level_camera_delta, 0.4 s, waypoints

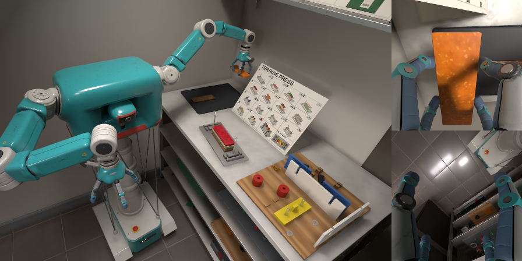R -223 649 487, 0 100 0, 81 0 59, 126, tips 0 -73 123, 72 0 123, 0 72 123, -72 0 123. L 326 614 1405, 0 100 0, -37 0 -93, 76, tips 0 45 123, 45 0 123, 0 -45 123, -45 0 123. Base. Camera 831, 4 62 78, 100 -6 0

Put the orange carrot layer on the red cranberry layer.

R500500500500500500500t500500500m500500500 L440507352500502500485t500496499i493500499m500507499r506500499 B500500500
